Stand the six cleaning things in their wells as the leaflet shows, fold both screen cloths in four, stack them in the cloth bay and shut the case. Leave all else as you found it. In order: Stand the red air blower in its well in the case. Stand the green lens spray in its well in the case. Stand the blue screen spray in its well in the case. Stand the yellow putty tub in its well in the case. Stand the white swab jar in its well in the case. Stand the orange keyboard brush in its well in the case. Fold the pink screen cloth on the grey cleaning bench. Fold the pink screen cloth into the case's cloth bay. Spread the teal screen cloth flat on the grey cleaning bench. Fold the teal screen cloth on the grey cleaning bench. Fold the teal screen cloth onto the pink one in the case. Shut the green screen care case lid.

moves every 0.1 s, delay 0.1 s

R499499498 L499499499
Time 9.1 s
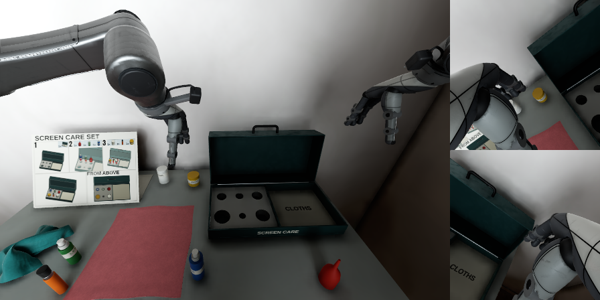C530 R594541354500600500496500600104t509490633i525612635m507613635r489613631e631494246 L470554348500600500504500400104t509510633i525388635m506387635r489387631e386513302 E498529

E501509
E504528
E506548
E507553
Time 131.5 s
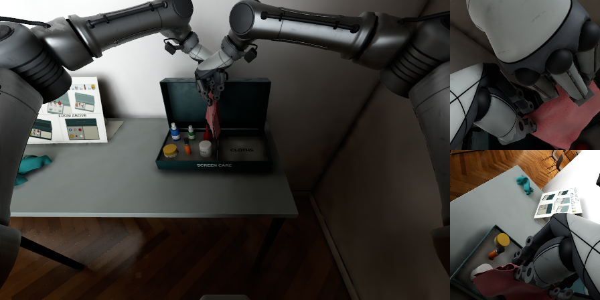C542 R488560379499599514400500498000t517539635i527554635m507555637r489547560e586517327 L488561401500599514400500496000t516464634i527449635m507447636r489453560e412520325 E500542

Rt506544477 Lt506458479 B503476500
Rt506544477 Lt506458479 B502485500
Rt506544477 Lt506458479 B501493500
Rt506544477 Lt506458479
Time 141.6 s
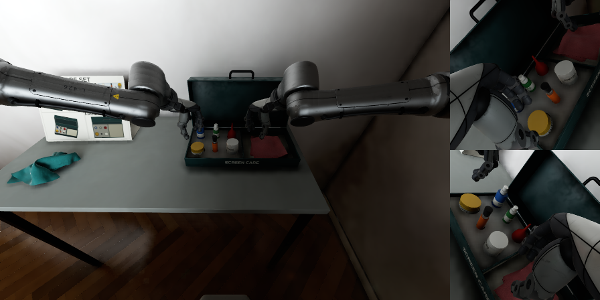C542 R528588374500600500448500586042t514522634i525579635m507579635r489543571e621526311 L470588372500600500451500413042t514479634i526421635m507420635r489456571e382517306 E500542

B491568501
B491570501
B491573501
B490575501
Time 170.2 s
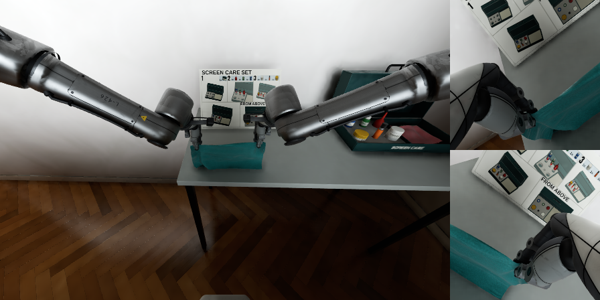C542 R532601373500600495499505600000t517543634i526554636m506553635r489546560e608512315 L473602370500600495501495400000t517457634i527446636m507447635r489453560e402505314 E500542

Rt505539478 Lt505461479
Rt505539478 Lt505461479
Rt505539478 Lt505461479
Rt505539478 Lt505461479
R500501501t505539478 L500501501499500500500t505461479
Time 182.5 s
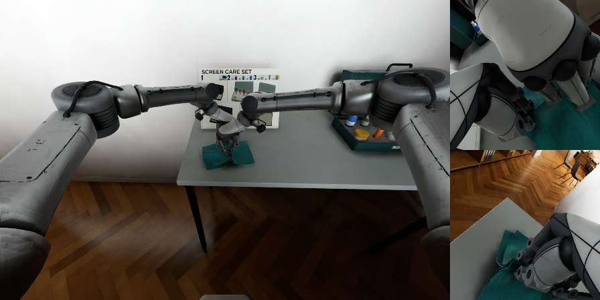C542 R502614377500600501400500494000t517540634i526554636m506556635r489546561e592537329 L502614398500600500400500494000t517460634i527447635m507446635r489453560e424545332 E500542

R488447500503502500500t505540479 L488445501503500500500t505460479e491473495
R485449500503502500500t505540479i493479489 L486447503504500500500t505460479e492475495
R484448501504502500500t505540479 L485446503504501500500t505460479e493475494
R484448500504502500500t505540479 L484446502504501500500t505460479
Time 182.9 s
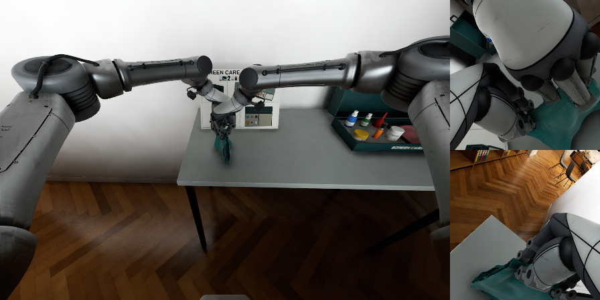C542 R497593378500600505400500496000t517540634i526554636m507556635r489546561e591524327 L497593399500600505400501494000t517460634i527447635m507446635r489453560e419532330 E500542

R483447500504502500500t505540479 L483445502504500501500t505460479
R483448500504502500500t505540479 L484446502505500501500t505460479
R484450500504502500500t505540479e485477496 L485449502504500500500t505460479e498479493
R487458500504501500500t505540479e485479496 L487457501504501500500t505460479e500482494
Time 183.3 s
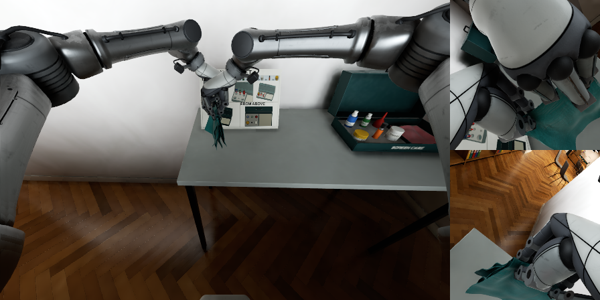C542 R491571379500599511400500499000t517540634i526554636m508556635r489546561e587514325 L491572401500599511400500495000t517460634i527447635m507446635r489453560e415522327 E500542

R490468499503501500500t505540479 L490467501t505460479e503487496
R495483499t505540479 L494482501t505460479e505495500
Rt505540479 L498493501t505460479e504501501
Rt505540479 Lt505460479
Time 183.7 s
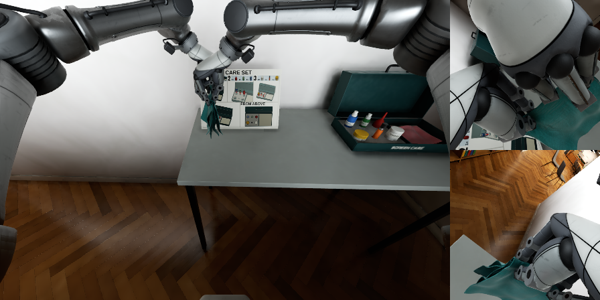C542 R487560380500599514400500500000t517540634i526554636m508556636r489546561e583506324 L488561401500599513400501496000t517460634i527447635m507446635r489453560e414516324 E500542

Rt505540479 Lt505460479
Rt505540479 Lt505460479
Rt505540479 Lt505460479
Rt505540479 Lt505460479
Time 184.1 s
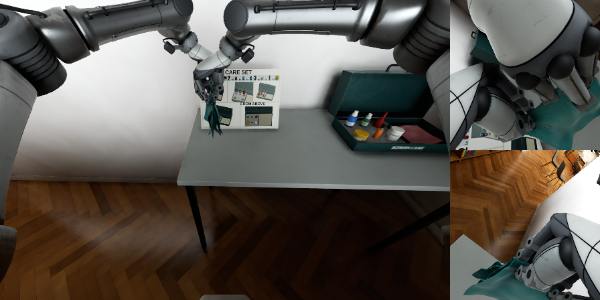C542 R487561380500599514400500500000t517540634i526554636m508556636r489546561e583506323 L488561401500599513400500496000t517460634i527447635m507446635r489453560e414516324 E500542

Rt505540479 Lt505460479
Rt505540479 Lt505460479
Rt505540479 Lt505460479
Rt505540479 Lt505460479
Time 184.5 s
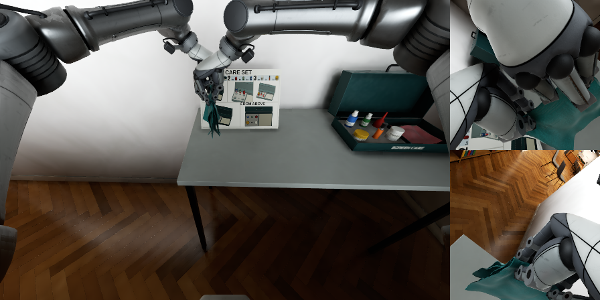C542 R487561380500599514400500500000t517540634i526554636m508556636r489546561e583506323 L488561401500599513400500496000t517460634i527447635m507446635r489453560e414516324 E500542

Rt505540479 Lt505460479
Rt505540479 Lt505460479
Rt505540479 Lt505460479
Rt505540479 Lt505460479
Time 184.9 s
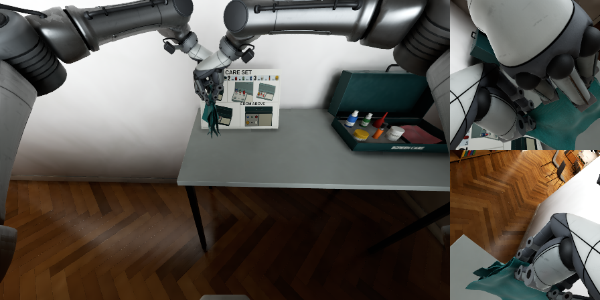C542 R487561380500599514400500500000t517540634i526554636m508556636r489546561e583506323 L488561401500599513400500496000t517460634i527447635m507446635r489453560e414516324 E500542

Rt505540479 Lt505460479
Rt505540479 Lt505460479
Rt505540479 Lt505460479
Rt505540479 Lt505460479
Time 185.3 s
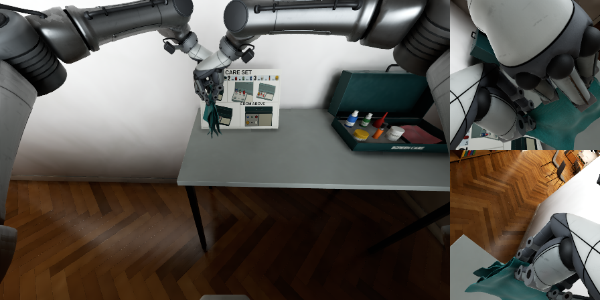C542 R487561380500599514400500500000t517540634i526554636m508556636r489546561e583506323 L488561401500599513400500496000t517460634i527447635m507446635r489453560e414516324 E500542

Rt505540479 Lt505460479
Rt505540479 Lt505460479
Rt505540479 Lt505460479
Rt505540479 Lt505460479
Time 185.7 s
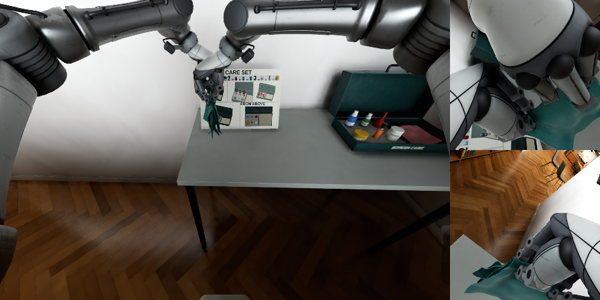C542 R487561380500599514400500500000t517540634i526554636m508556636r489546561e583506323 L488561401500599513400500496000t517460634i527447635m507446635r489453560e414516324 E500542

Rt505540479 Lt505460479
Rt505540479 Lt505460479
Rt505540479 Lt505460479
Rt505540479 Lt505460479 B500499500
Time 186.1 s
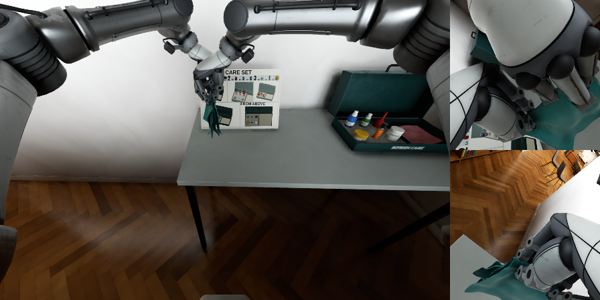C542 R487561380500599514400500500000t517540634i526554636m508556636r489546561e583506323 L488561401500599513400500496000t517460634i527447635m507446635r489453560e414516324 E500542

Rt505540479 Lt505460479 B501495500
Rt505540479 Lt505460479 B501490500
Rt505540479 Lt505460479 B502485500
Rt505540479 Lt505460479 B503479500
